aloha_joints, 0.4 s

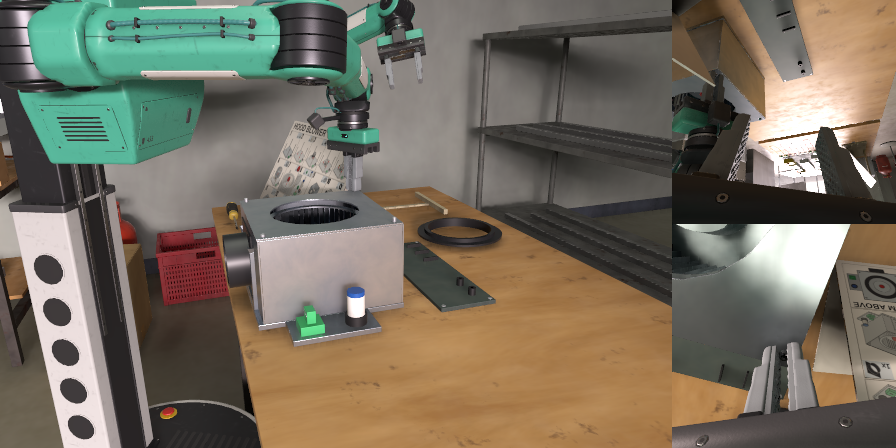R joints 90 1 -101 93 -91 79 -141, 479 128 178, 0 -1 -100, -81 59 0, 7. L joints 78 69 -62 101 115 -79 -60, 578 327 384, 15 -60 -79, 98 0 18, 56. Torso joints 706. Base. Camera 637 -953 439, -17 94 -30, 98 17 -3
[1.359, 1.197, -1.078, 1.768, 2.005, -1.387, -1.051, 0.51, 1.566, 0.015, -1.765, 1.627, -1.591, 1.383, -2.466, 0.07, 0.706, 0.000, 0.000, 0.000]

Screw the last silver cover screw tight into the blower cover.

[1.367, 1.193, -1.076, 1.765, 2.007, -1.396, -1.047, 0.51, 1.578, 0.014, -1.769, 1.626, -1.576, 1.380, -1.566, 0.00, 0.701, 0.000, 0.000, 0.000]
